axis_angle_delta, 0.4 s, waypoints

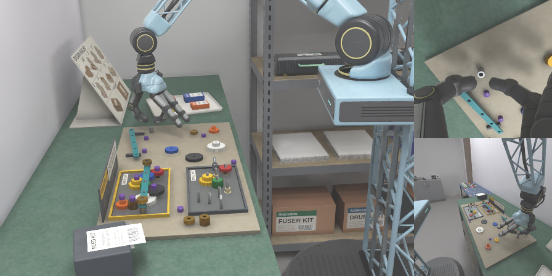R 735 -96 54, -2 1 -100, -94 34 2, 20, tips 0 -23 158, 30 123 158, 0 21 161, -30 125 157. Base. Camera 407 1512 639, 8 -92 -37, -100 -7 -3

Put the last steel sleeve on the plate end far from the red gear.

position: 0.1 -0.1 -2.1; rotation: -0.26 -0.35 -0.90 0.4; gripper: 2.1; thumb: 0.0 0.0 0.0; index: 0.0 0.2 -0.2; middle: 0.0 0.0 0.0; ring: 0.0 0.0 0.0
base: 0.0 0.0 0.0
